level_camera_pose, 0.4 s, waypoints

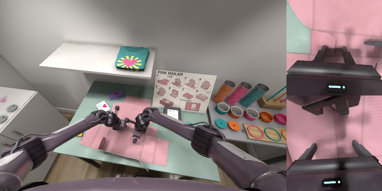R -47 819 319, -20 98 5, 23 0 97, 110. L -153 810 375, 14 95 28, 97 -8 -22, 50. Base. Camera 836, 0 78 62, 100 0 0
R488705330480598505523500597110 L462702344514595528597492478050 B500500500

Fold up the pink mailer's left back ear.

R489708329480598504522500598110 L457696345515595527597491478050
